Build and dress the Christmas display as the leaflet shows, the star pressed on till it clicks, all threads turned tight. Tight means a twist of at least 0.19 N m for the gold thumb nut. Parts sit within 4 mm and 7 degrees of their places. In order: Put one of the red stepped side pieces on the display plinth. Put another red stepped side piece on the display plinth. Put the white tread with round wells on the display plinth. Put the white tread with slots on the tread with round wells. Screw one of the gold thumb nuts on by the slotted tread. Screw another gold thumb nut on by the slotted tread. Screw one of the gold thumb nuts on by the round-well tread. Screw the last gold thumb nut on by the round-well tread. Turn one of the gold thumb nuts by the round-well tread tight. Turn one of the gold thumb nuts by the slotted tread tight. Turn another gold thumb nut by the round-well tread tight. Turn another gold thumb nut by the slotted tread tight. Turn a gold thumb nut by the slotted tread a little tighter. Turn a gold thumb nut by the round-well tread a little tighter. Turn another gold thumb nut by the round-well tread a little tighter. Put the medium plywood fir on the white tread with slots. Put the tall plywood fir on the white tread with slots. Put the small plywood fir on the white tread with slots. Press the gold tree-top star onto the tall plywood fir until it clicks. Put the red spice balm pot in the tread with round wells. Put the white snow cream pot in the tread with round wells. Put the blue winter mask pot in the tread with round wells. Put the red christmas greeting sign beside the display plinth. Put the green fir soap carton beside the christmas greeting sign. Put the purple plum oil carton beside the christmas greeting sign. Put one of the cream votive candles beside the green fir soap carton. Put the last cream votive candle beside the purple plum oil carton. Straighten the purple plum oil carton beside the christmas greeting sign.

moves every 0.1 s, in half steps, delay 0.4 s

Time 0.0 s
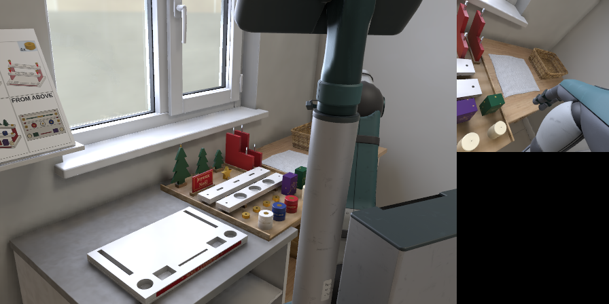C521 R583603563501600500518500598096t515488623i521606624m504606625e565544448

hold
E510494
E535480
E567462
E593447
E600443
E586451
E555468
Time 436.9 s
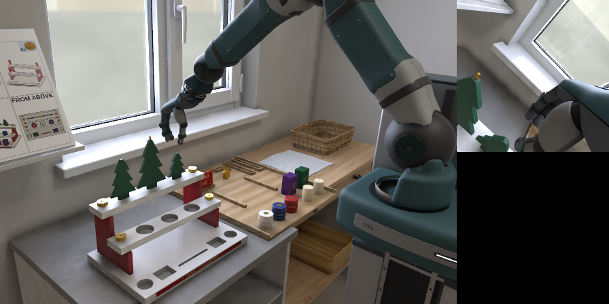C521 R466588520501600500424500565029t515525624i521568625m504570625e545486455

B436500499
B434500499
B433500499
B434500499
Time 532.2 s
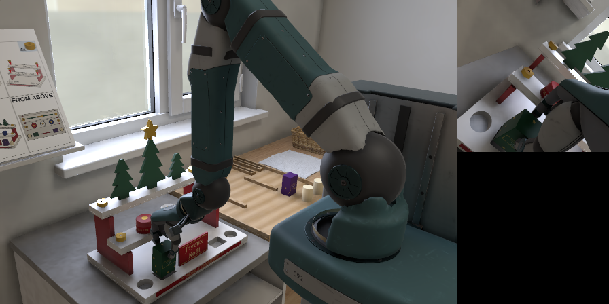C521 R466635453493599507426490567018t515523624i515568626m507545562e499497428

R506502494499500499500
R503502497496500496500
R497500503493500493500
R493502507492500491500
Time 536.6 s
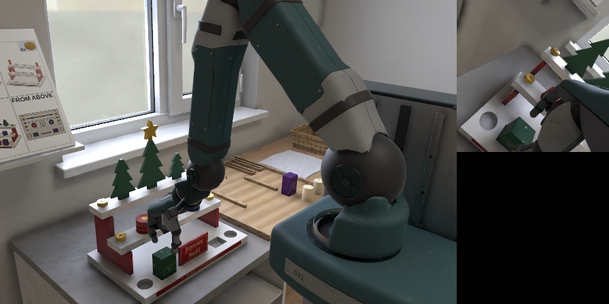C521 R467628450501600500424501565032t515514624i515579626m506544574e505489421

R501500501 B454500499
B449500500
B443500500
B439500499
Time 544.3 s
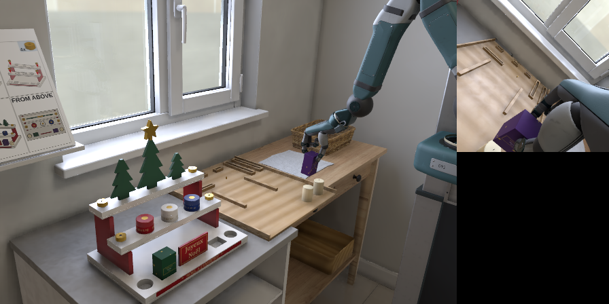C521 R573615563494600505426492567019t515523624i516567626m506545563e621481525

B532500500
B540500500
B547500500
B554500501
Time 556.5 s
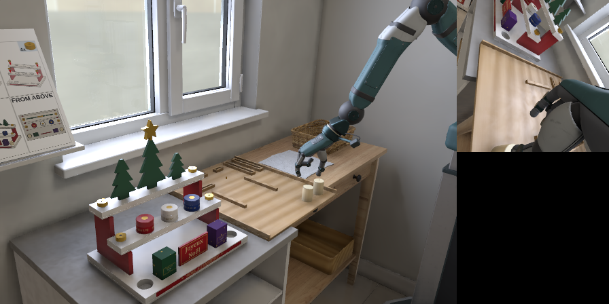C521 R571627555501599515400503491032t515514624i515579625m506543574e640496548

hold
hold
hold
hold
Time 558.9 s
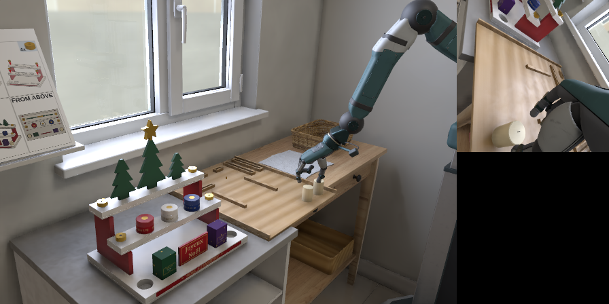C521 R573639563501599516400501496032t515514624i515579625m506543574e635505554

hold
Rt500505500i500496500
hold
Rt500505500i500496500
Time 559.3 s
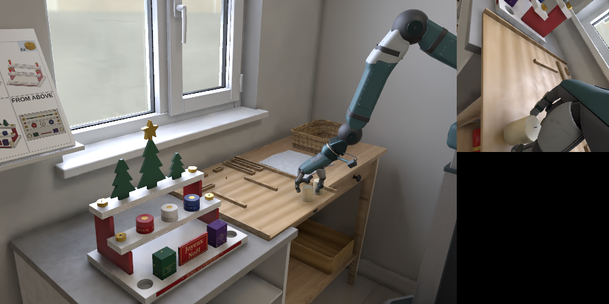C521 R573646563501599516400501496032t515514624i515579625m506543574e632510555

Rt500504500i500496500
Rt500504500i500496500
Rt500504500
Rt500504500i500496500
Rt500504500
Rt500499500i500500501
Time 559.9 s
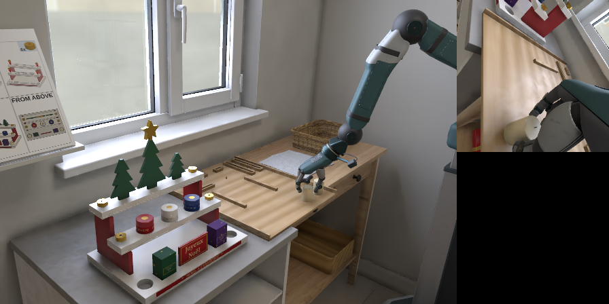C521 R573645563500599516400501496024t515520624i515574625m506543574e632510555

Rt500504499i500497500m500500499
Rt500509498i501492498m500500497
Rt500513497i501488497
Rt501512497m500500497
Rt501513497i501488497m500500497
Rm500500497
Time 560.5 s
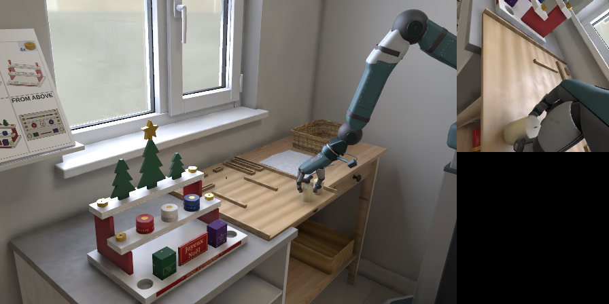C521 R573645563500599516400501496019t515523624i515571626m506543574e632510555

Rm500500497
Rm500500497
R500496500
R500480500m500500497
R503458500
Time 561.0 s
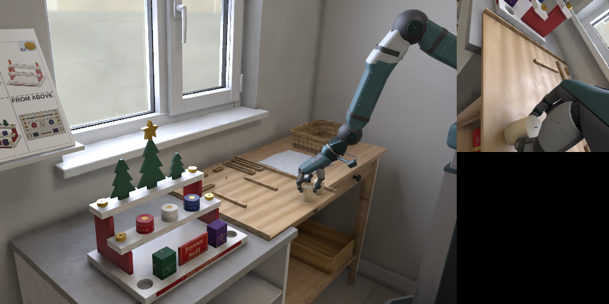C521 R573645563500599516400501496017t515525624i515570625m507543569e632510555

R511436494
R521422490499498499500m500501498
R528412486500498497500
R531412486499498496500
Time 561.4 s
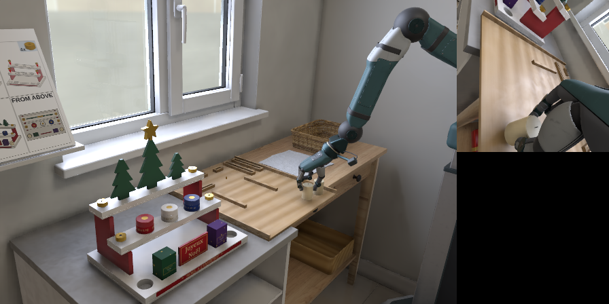C521 R573643563500599516400501496017t515525624i515570625m507543566e633508554

R521444490
hold
hold
hold
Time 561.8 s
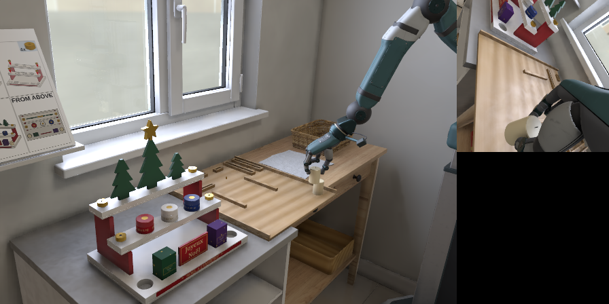C521 R579623560501599515400502494018t515525624i515570625m507544563e646491551

hold
B503500500
B509500500
B516500500
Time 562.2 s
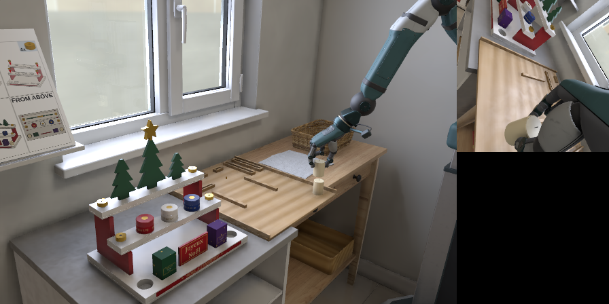C521 R580621560502599515400503494018t515525624i515570625m507544563e648489551

B523500500
B530500500
B535500500
R499500499 B541500500
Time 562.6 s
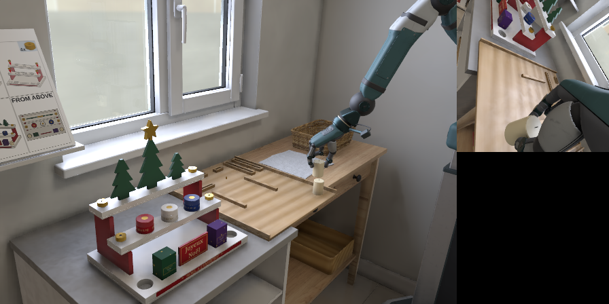C521 R578620558502599515400503494018t515525624i515570625m507544563e647489550

B547500500
B551500500
B555500500
B560500500
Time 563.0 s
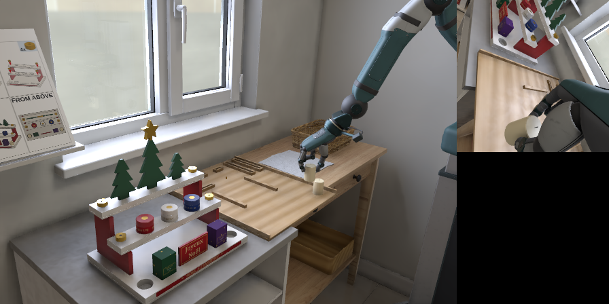C521 R569621548502599515400503494018t515525624i515570625m507544563e638489541

B564500499
B567500499
B569500500
B570500500
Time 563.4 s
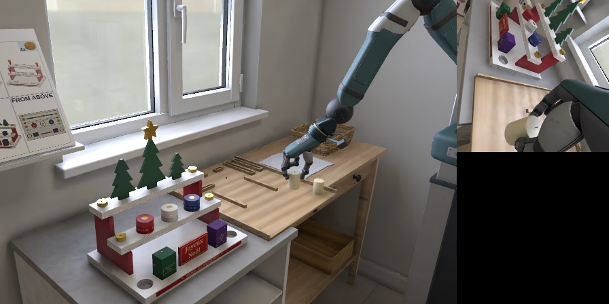C521 R552620531502599515400503494018t515525624i515570625m507544563e623489525

B571500500
B573500500
B572500500
B571500500
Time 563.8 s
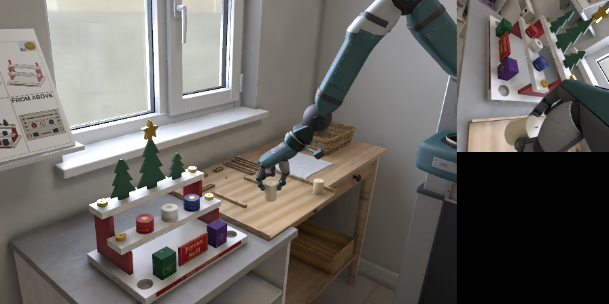C521 R531620510502599515400503494018t515525624i515570625m507544563e602489505

B570500500
B568500499
B565500499
B562500500
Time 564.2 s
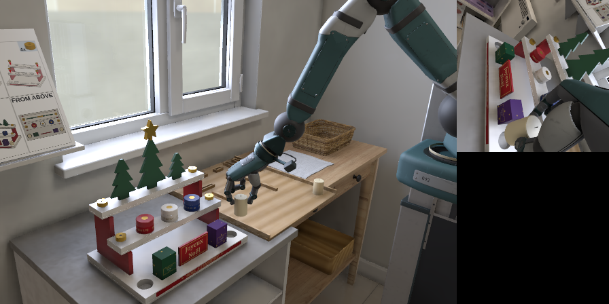C521 R509621488502599515400503494018t515525624i515570625m507544563e580489482

B559500500
B554500500
B549500500
B544500500
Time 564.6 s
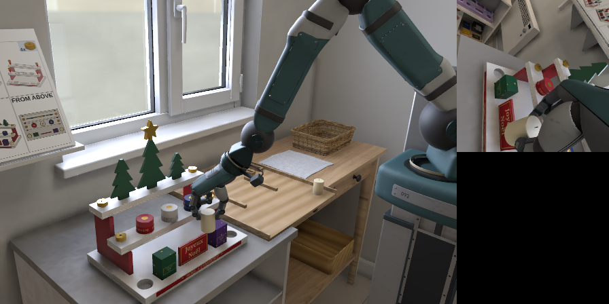C521 R488621467502599515400503495018t515525624i515570625m507544563e559489461

B539500500
B533500500
B526500500
B520500500
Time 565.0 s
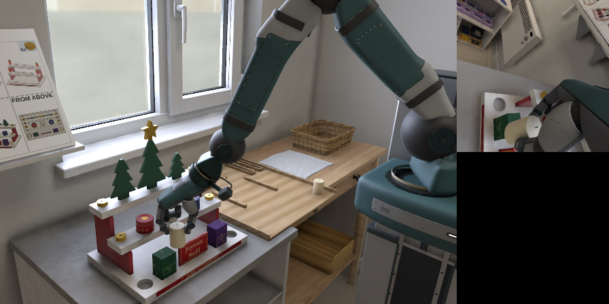C521 R472621451502599515400503495018t515525624i515570625m507544563e542489444

B514500500
B507500500
hold
hold
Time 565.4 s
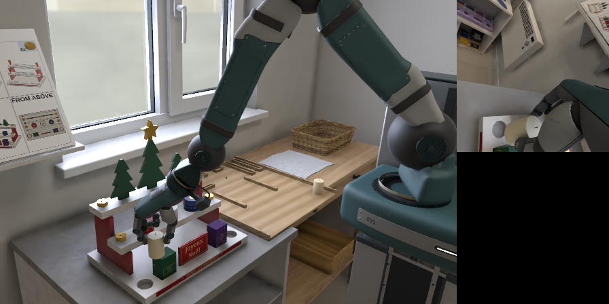C521 R462621441502599515400503495018t515525624i515570625m507544563e532489433

hold
hold
R501548496503496503500
R501590496507492507500
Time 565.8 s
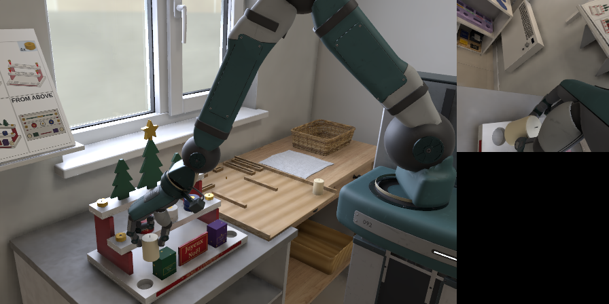C521 R461620439502599515400503495018t515525624i515570625m507544563e529489430

R487590507
R474562520503500503500
R481538518
R490520510500502503500
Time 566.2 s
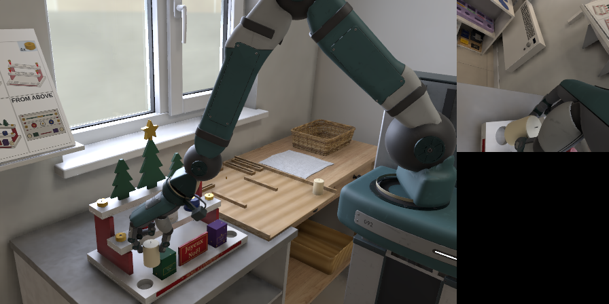C521 R461627439500599516400502493018t515525624i515570625m507544563e526492431

R494508503
R499502501
hold
hold
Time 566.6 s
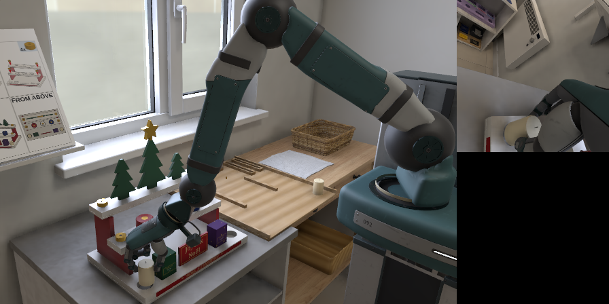C521 R457640442498598519400500492018t515525624i515570625m507544563e516504433

R500502500
R499504501
R499506501500498500500
R500508500
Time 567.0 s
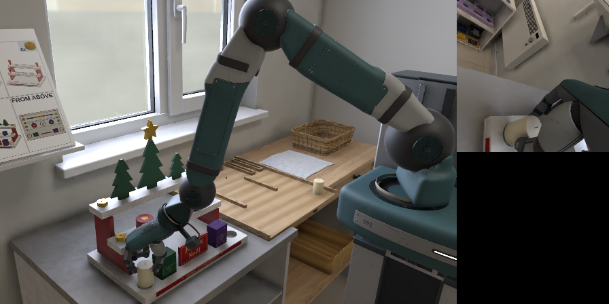C521 R456640442498598518400499493018t515525624i515570625m507544563e515505434

R500508500
R500508500500500500500
hold
hold
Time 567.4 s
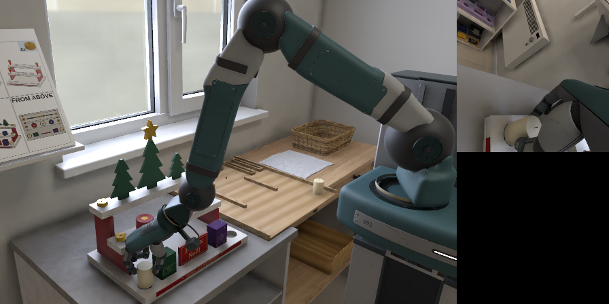C521 R456641442498598519400499492018t515525624i515570625m507544563e515506434

hold
R500506500
R500510500
R500512500
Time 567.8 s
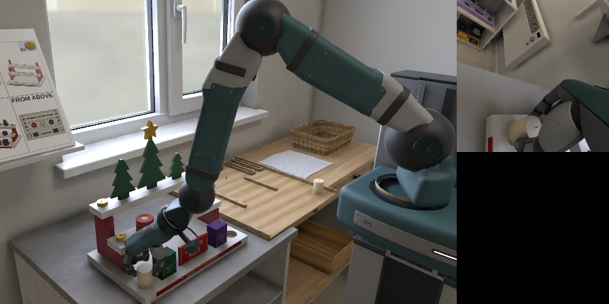C521 R456643442498598519400499492018t515525624i515570625m507544563e514507434

R500510500
R500506500
hold
hold
Rt501510498i501491498m500501500
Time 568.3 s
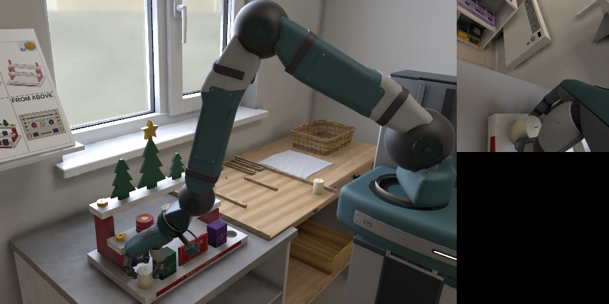C521 R456645442498598519400499492018t515525624i515570625m507544563e513509434

Rt500503500i500497500m500501500
Rt500499500i500501500m500499500
Rt500497500i500503500m500499500
Rt500495500i500505500
Rt500493500i500506500m500499505
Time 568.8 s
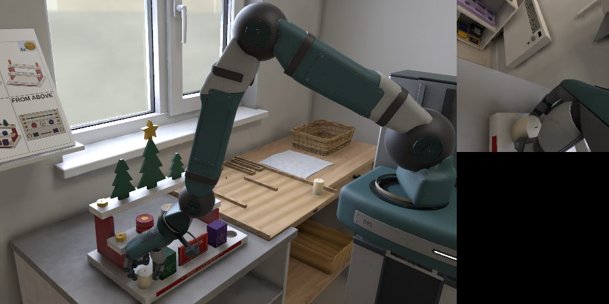C521 R456645442498598519400499492018t515524624i515570625m507544563e513509434

Rt500495500i500504500m500499507
Rm500499507
R500498500m500501506
R500482500
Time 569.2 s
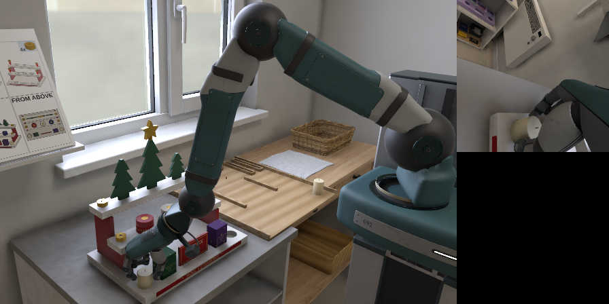C521 R456645442498598519400499492022t515521624i515573625m507544563e513509434

R500464500m500501503
R494454497
R484450493499500499500t500498500i500502500
R465446484496500496500
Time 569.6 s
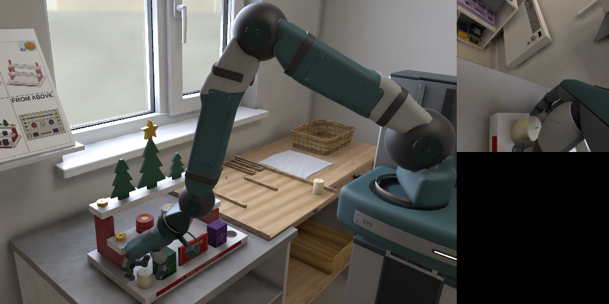C521 R456645442498598519400499492029t515517624i515577625m507543571e513509434

R452448477493502496500
R466468483
R487490493499500499500
hold
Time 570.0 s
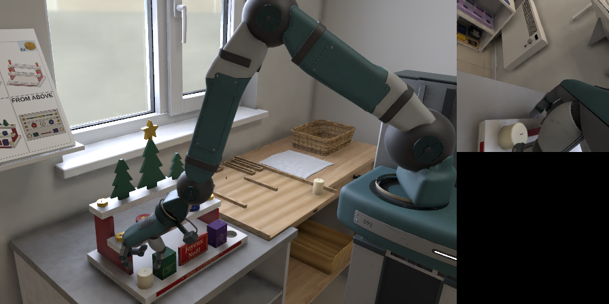C521 R454635441498598518400500492030t515516624i515578625m507544574e518501432

hold
hold
B497500500
B492500500
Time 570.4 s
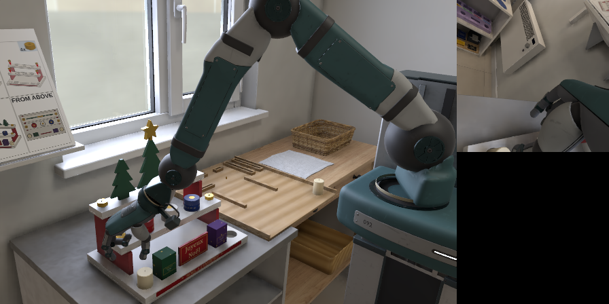C521 R448629438500599515400501493032t515515624i515579625m507544574e519499431

B486500500
B480500500
B474500500
B468500500
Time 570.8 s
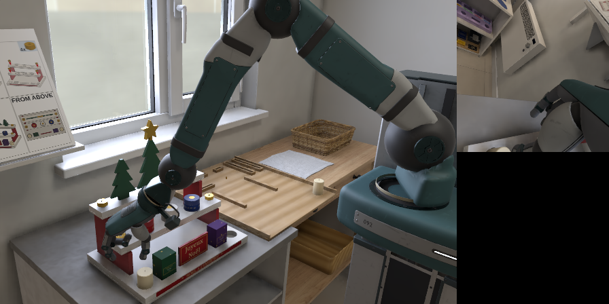C521 R449629439500599516400502492032t515515624i515579625m507544574e520499432

B463500500
B458500500
B454500500
B449500500
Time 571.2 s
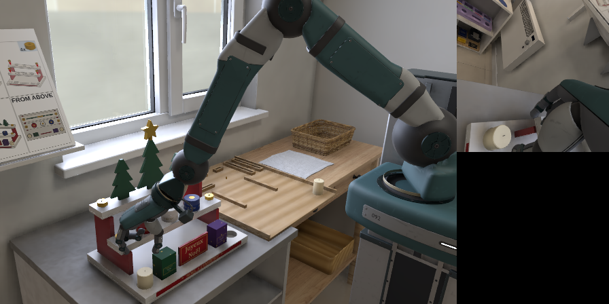C521 R457629447500599516400501492032t515515624i515579625m507544574e528499440

B445500500
B441500500
B437500500
B435500500
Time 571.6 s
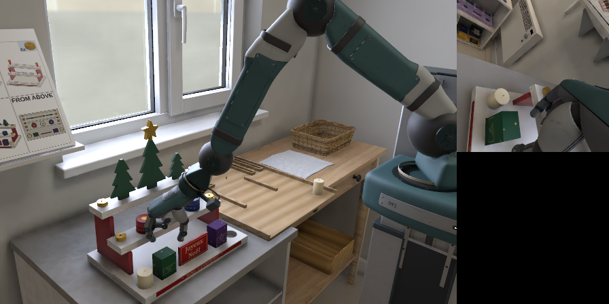C521 R469629459500599515400501493032t515515624i515579625m507544574e538499450

B433500500
B430500500
B428500500
B428500500
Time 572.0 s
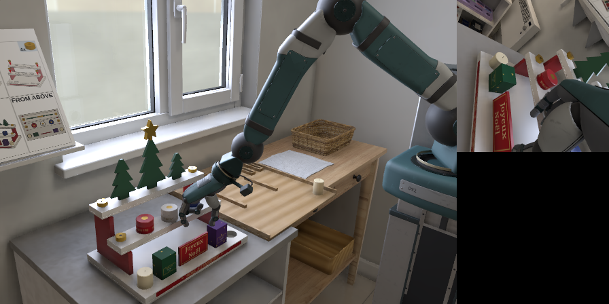C521 R490629481500599515400501492032t515515624i515579625m507544574e561499473

B428500500
B427500500
B427500500
B428500500
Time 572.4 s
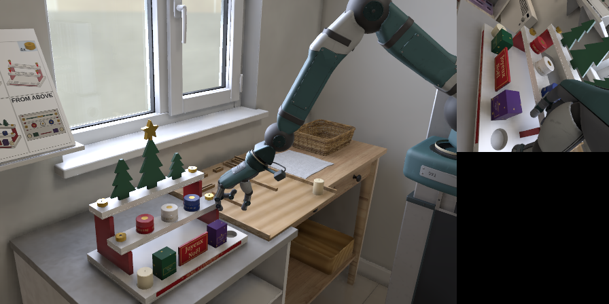C521 R512629503500599515400501493032t515515624i515579625m507544574e583499495

B430500500
B432500500
B433500500
B436500500
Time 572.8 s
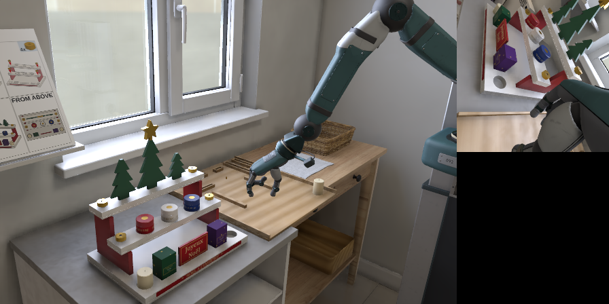C521 R535629526500599515400501493032t515515624i515579625m507544574e606499518

B440500500
B444500500
B447500500
B452500500
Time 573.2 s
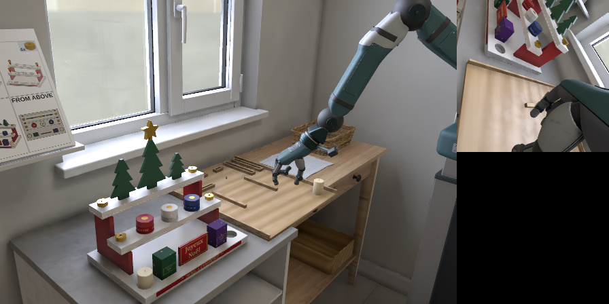C521 R553629544500599515400501492032t515515624i515579625m507544574e621499534

B456500499
B461500499
B467500500
B473500500
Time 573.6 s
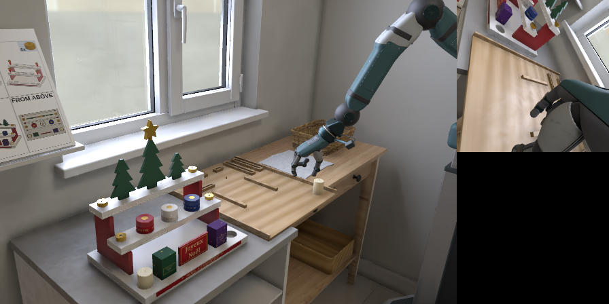C521 R570629561500599515400501492032t515515624i515579625m507544574e639499552

B478500500
B483500500
B489500500
B495500500
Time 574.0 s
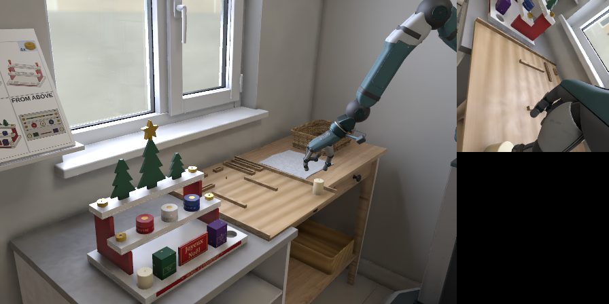C521 R581629573500599515400501493032t515515624i515579625m507544574e651499564

hold
hold
hold
hold
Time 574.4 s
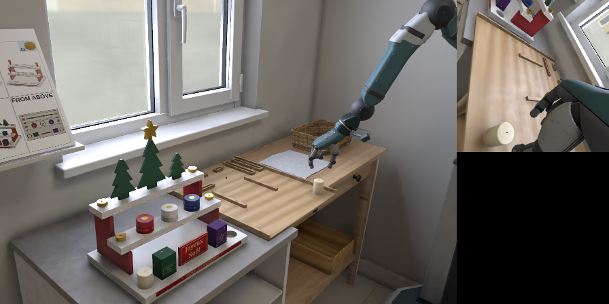C521 R586629578500599515400501493032t515515624i515579625m507544574e657499570

R500520497
R499536493
R499528496
R499510499
